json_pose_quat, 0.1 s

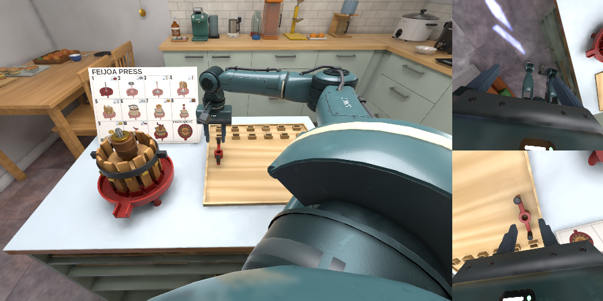R 460 -452 98, 0 0 -100, 79 61 0, 44. L 412 225 342, 0 0 -100, 0 -100 0, 110. Base. Head -50 41. Camera 83 -65 511, 49 -58 -66, -76 -65 0
{"right": {"position": [0.460, -0.452, 0.098], "rotation": [0.002, 0.439, 0.898, 0.000], "gripper": 0.044}, "left": {"position": [0.412, 0.225, 0.342], "rotation": [0.000, 1.000, 0.000, 0.000], "gripper": 0.110}, "base": [0.000, 0.000, 0.000], "head": [-0.869, 0.717]}

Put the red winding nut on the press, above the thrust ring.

{"right": {"position": [0.457, -0.460, 0.074], "rotation": [0.000, 0.415, 0.910, -0.004]}, "left": {"position": [0.413, 0.225, 0.341]}, "head": [-0.867, 0.717]}
